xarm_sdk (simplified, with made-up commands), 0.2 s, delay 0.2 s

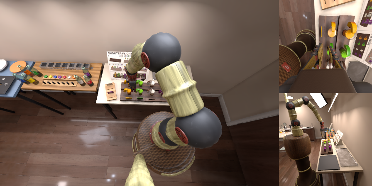R 470 47 192, 1 0 -100, 94 -33 1, 22. Camera 31 168 1040, 41 -16 -90, -37 -93 0
arm.set_servo_cartesian([470.4, 47.0, 192.3, 179.6, 0.0, 70.5])
arm.set_gripper_position(142)

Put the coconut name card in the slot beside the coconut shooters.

arm.set_servo_cartesian([564.4, 126.2, 193.3, 180.2, 0.1, 75.3])
